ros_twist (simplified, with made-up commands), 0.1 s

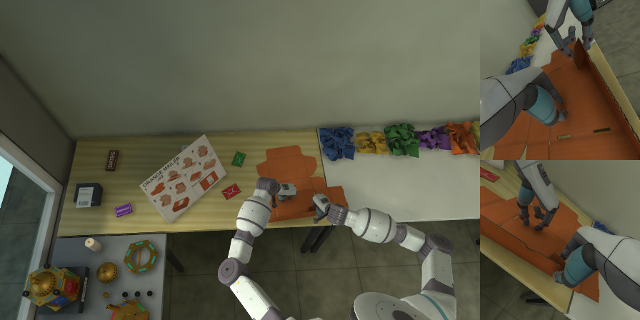R 666 -98 857, -3 0 -100, 100 0 -3, 10, tips 21 36 153, 23 79 155, 9 54 92. L 773 35 824, 0 -1 -100, -16 99 -1, 7, tips 24 -39 153, 23 -77 155, 8 -55 93. Base. Camera 130 401 2578, 47 -8 -88, -20 -98 -1

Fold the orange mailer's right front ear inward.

right_twist: {linear: {x: 0.002, y: -0.006, z: 0.041}, angular: {x: 0.02, y: -0.05, z: 0.00}}
right_gripper: {position: 0.018}
right_thumb: {thumb_x: 0.001, thumb_y: -0.029, thumb_z: 0.004}
right_index: {index_x: -0.005, index_y: 0.032, index_z: 0.001}
right_middle: {middle_x: 0.000, middle_y: 0.000, middle_z: 0.000}
left_twist: {linear: {x: 0.000, y: 0.000, z: 0.000}, angular: {x: 0.00, y: 0.00, z: 0.00}}
left_gripper: {position: 0.016}
left_thumb: {thumb_x: 0.000, thumb_y: 0.000, thumb_z: 0.000}
left_index: {index_x: 0.000, index_y: 0.000, index_z: 0.000}
left_middle: {middle_x: 0.000, middle_y: 0.000, middle_z: 0.000}
cmd_vel: {linear: {x: 0.000, y: 0.000}, angular: {z: 0.00}}
